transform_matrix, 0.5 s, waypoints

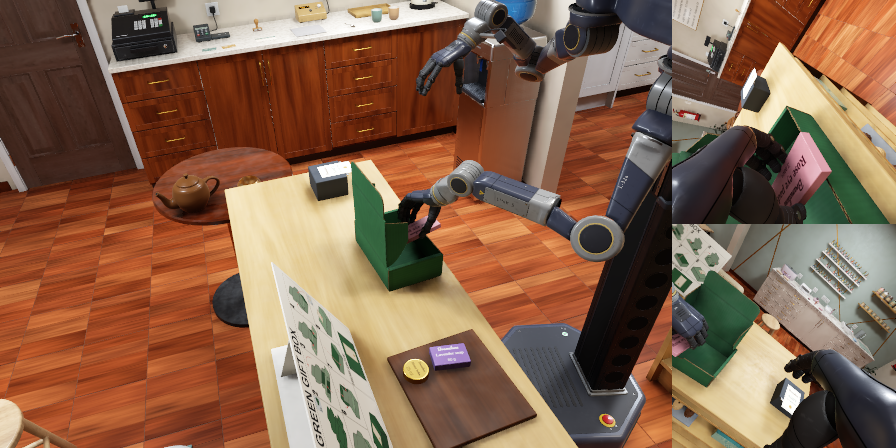R 440 -271 372, 16 6 -98, 93 34 17, 96, tips 15 -12 123, 21 106 124, 4 106 125, -12 107 122, -28 104 102. L 544 20 112, 35 12 -93, -34 94 0, 47, tips 16 -15 124, 21 -79 125, 4 -76 126, -12 -71 122, -28 -73 109. Base. Camera 709 1067 914, 4 -80 -60, -100 0 -7
right matrix: -0.341 0.926 0.165 0.440 0.940 0.336 0.058 -0.271 -0.001 0.175 -0.985 0.372; gripper: 0.096; thumb: 0.015 -0.012 0.123; index: 0.021 0.106 0.124; middle: 0.004 0.106 0.125; ring: -0.012 0.107 0.122; little: -0.028 0.104 0.102
left matrix: -0.875 -0.338 0.346 0.544 -0.315 0.941 0.124 0.020 -0.367 -0.001 -0.930 0.112; gripper: 0.047; thumb: 0.016 -0.015 0.124; index: 0.021 -0.079 0.125; middle: 0.004 -0.076 0.126; ring: -0.012 -0.071 0.122; little: -0.028 -0.073 0.109
base: 0.000 0.000 0.000

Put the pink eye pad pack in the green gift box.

right matrix: -0.341 0.925 0.165 0.440 0.940 0.336 0.059 -0.271 -0.001 0.175 -0.985 0.372; middle: 0.004 0.107 0.125; ring: -0.012 0.107 0.121; little: -0.028 0.104 0.103
left matrix: -0.872 -0.339 0.352 0.603 -0.315 0.941 0.125 0.016 -0.374 -0.002 -0.927 0.106; gripper: 0.033; thumb: 0.017 -0.034 0.121; index: 0.020 -0.067 0.124; middle: 0.004 -0.067 0.123
